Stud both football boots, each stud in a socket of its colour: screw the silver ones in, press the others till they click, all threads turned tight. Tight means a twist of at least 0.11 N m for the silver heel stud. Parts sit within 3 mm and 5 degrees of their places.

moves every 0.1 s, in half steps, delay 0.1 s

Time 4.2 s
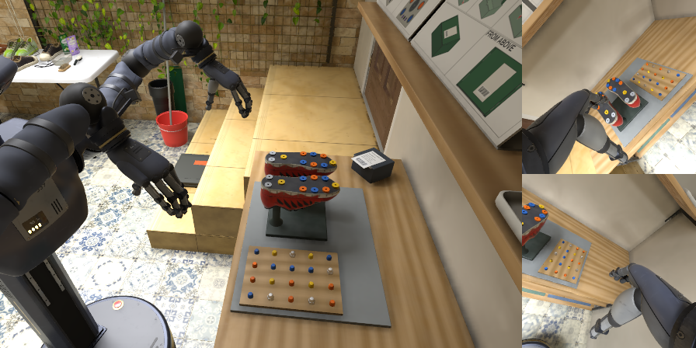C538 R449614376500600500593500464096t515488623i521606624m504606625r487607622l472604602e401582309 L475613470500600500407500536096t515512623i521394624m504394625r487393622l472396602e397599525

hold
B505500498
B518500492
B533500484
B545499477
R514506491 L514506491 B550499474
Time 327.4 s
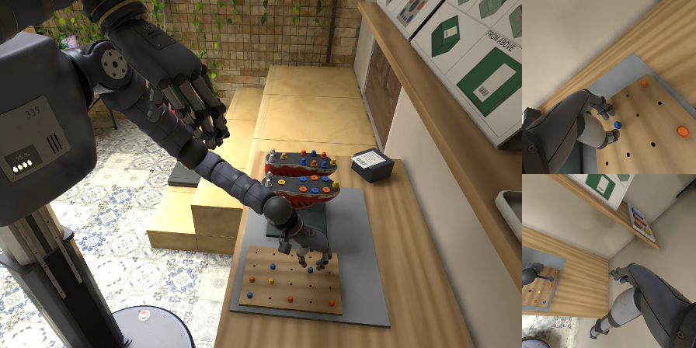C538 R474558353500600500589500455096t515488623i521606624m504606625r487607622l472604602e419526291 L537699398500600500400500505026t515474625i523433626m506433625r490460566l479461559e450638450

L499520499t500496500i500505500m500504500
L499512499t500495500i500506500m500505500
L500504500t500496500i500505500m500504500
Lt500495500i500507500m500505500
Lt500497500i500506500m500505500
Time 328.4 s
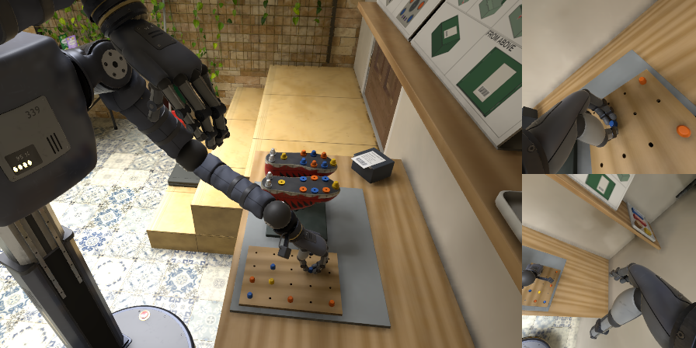C538 R474558353500600500589500455096t515488623i521606624m504606625r487607622l472604602e419526291 L537702398501600500400501505010t515468624i524443625m506445626r490460566l479461559e450639449

Lt500493499i499503500m500500499r500500497l500500497
L500500500i499503499m500502499
L501492501i499504499r500500497l500500498
L500484503t501494498l500499498
L500466503
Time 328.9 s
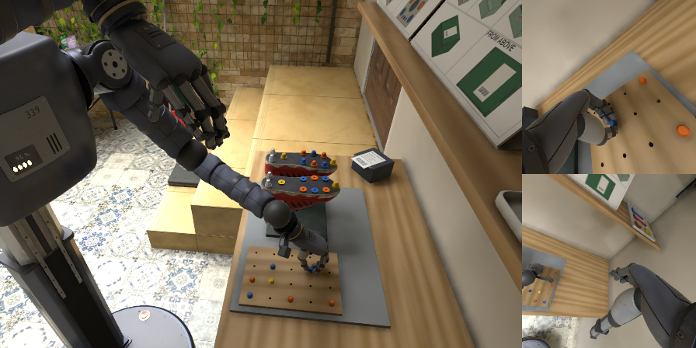C538 R474558353500600500589500455096t515488623i521606624m504606625r487607622l472604602e419526291 L537701398500600500400500505008t514467625i524443626m506444625r491460562l479461556e450639449

L500450506500498500500r499499498l500499499
L503432514
L505418521500498500500l500500499e513480535
L508410530i499505498r500499499
L509408539501498501500t502493498
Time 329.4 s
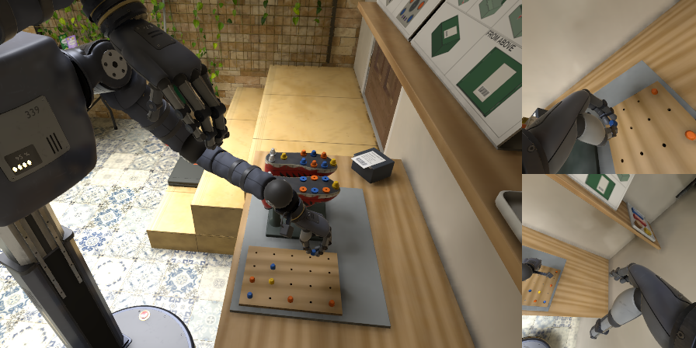C538 R474558353500600500589500455096t515488623i521606624m504606625r487607622l472604602e419526291 L538684402501600500400501503008t515466624i524443626m506444625r490459560l478460554e451636455

L511410549r500499499l500499499
L514412555500498500500r500499499
L515418562r500500499l500499499
L515424568499498501500
L518432576499496501500
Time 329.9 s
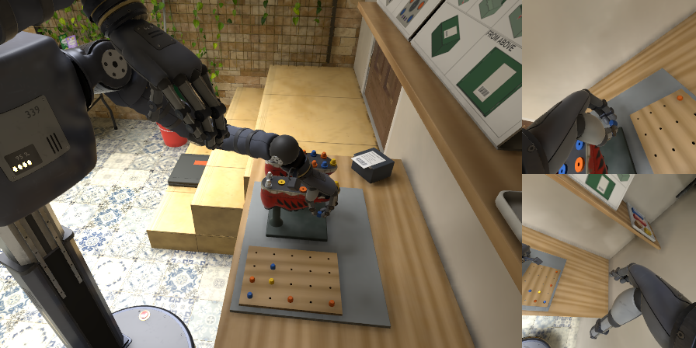C538 R474558353500600500589500455096t515488623i521606624m504606625r487607622l472604602e419526291 L542660417501600500400501501008t515466624i524443625m506444625r490458558l478458553e455628467

L521442582
L523454589500498500500
L523464592
L521478587501498501500
L520492577
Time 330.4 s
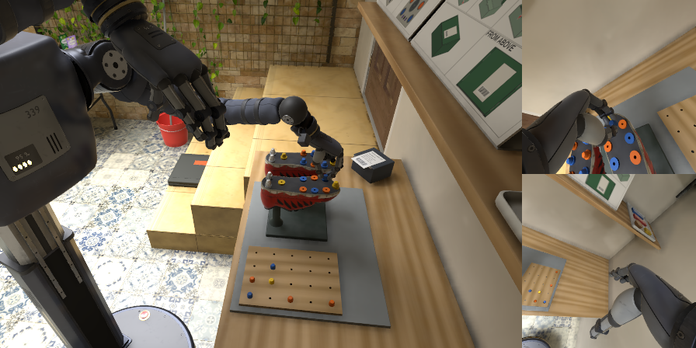C538 R474558353500600500589500455096t515488623i521606624m504606625r487607622l472604602e419526291 L548647440500600499400500499008t515466624i524443625m506444625r490458558l478458553e456618479

L512510554501498499500
L506518528
L503514511500498500500
hold
hold
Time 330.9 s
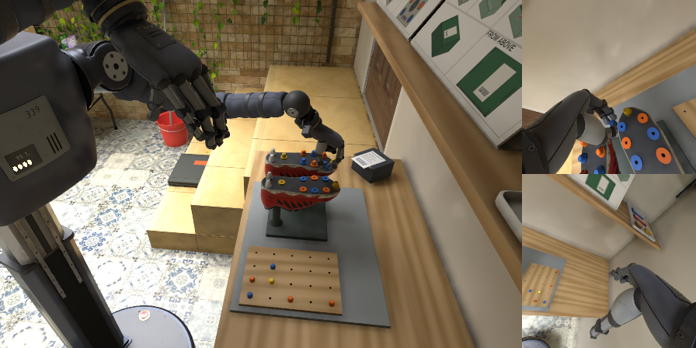C538 R474558353500600500589500455096t515488623i521606624m504606625r487607622l472604602e419526291 L551649451500600500400500498008t515466624i524443625m506444625r490458558l478458553e454616484

hold
hold
L499518499
L497532497
L497532497
L500522500
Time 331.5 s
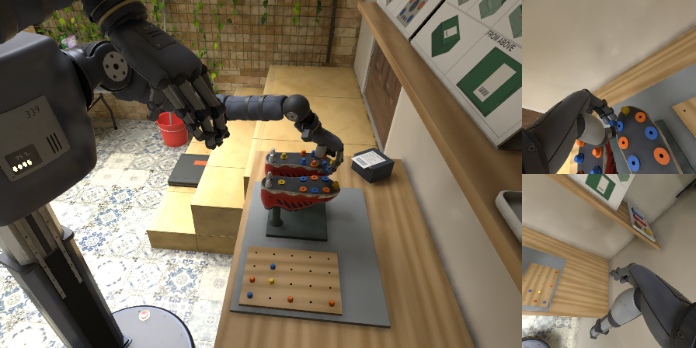C538 R474558353500600500589500455096t515488623i521606624m504606625r487607622l472604602e419526291 L550653450500600500400500498008t515466624i524443625m506444625r490458558l478458553e453617483

L500518500
L499514501
L499508501
hold
hold
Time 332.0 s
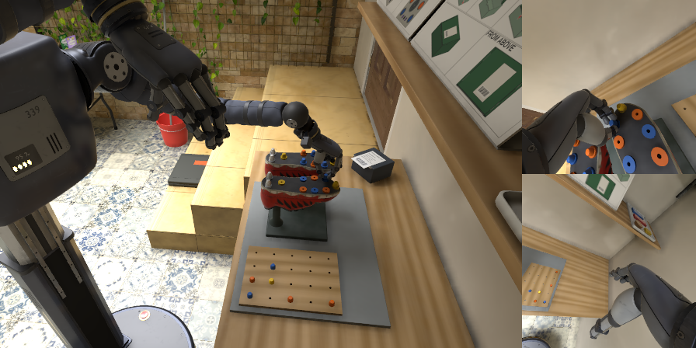C538 R474558353500600500589500455096t515488623i521606624m504606625r487607622l472604602e419526291 L550657450500600500400500498008t515466624i524444625m506444625r490458558l478458553e453619482

hold
Lt501497499i500503499m500501500
L499500499t500499500i500499500m500500501
L499498499t500501500i500498500m500498500
L500496500t500503500i500497500m500497500
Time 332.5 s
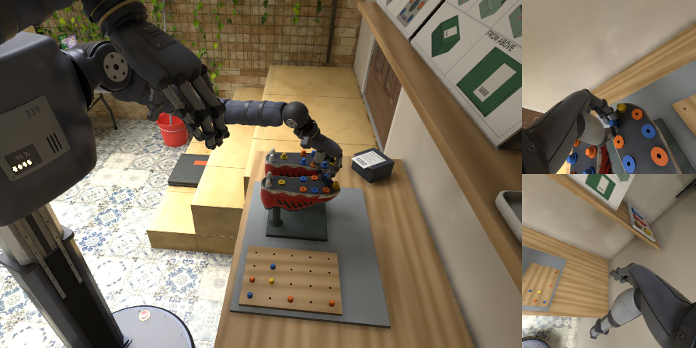C538 R474558353500600500589500455096t515488623i521606624m504606625r487607622l472604602e419526291 L550657450500600500400500498009t515467624i524442626m506443626r490458558l478458553e453619482

L501488499t500504500i500496500m500496499
L500482500t500504500i500494500m500494500r500500502l500500501
L490482504t500502500m500495500r500502503l501502503
L480486509r500503504l500501503e486488523
L478494509r500502504l501502503
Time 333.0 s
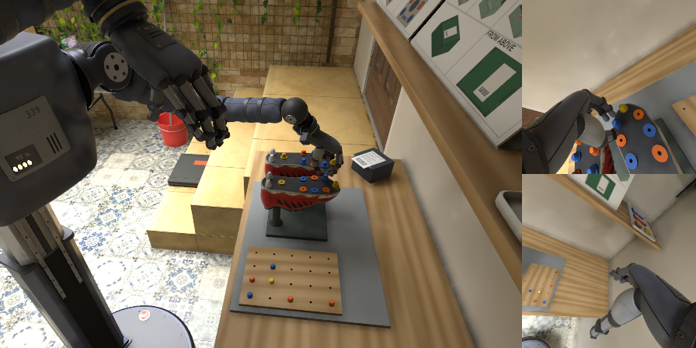C538 R474558352500600500589500455096t515488623i521606624m504606625r487607622l472604602e419526291 L549654451500600500400500497020t515471624i524436625m506436625r490459560l478460555e452618483

L480502509r500500502l501502503
L490512504r500500502l501501503
L497520500r500500502
L499532499
L497542500r500499501l500500501
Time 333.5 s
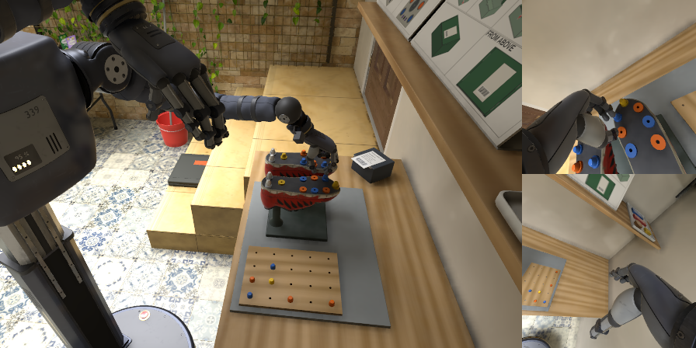C538 R473558353500600500589500455096t515488623i521606624m504606625r487607622l472604602e419526291 L546654452502600500400502497020t515471624i524437625m506436625r490461565l479461559e449617487

L494544500i500497501r500499501
hold
Li501496502
hold
L494536500t500502500i501493503m500497500
